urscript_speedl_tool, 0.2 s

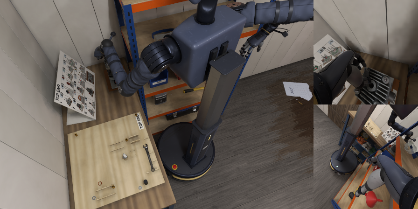R 569 894 964, 0 100 0, -88 0 -48, 96, tips 15 -12 123, 21 106 124, 4 106 125, -13 107 122, -28 104 102. L -395 957 1041, 9 97 24, 92 1 -40, 6, tips 17 -31 106, 18 -59 108, 6 -43 68, -10 -42 60, -21 -40 55. Base. Camera 1135, -3 83 55, 100 4 0

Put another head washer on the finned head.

speedl(in_tool([0.000, 0.000, 0.000, 0.00, 0.00, 0.00]), a=5) # right
rq_move(0) # right
set_thumb([0.000, 0.000, 0.000]) # right
set_index([0.000, 0.000, 0.000]) # right
set_middle([0.000, 0.000, 0.000]) # right
set_ring([0.000, 0.000, 0.000]) # right
set_little([0.000, 0.000, 0.000]) # right
speedl(in_tool([-0.005, -0.002, 0.024, 0.00, 0.00, 0.00]), a=5) # left
rq_move(246) # left
set_thumb([0.000, 0.000, 0.000]) # left
set_index([0.000, 0.000, 0.000]) # left
set_middle([0.000, 0.000, 0.000]) # left
set_ring([0.000, 0.000, 0.000]) # left
set_little([0.000, 0.000, 0.000]) # left
set_base([0.000, 0.000, 0.00])
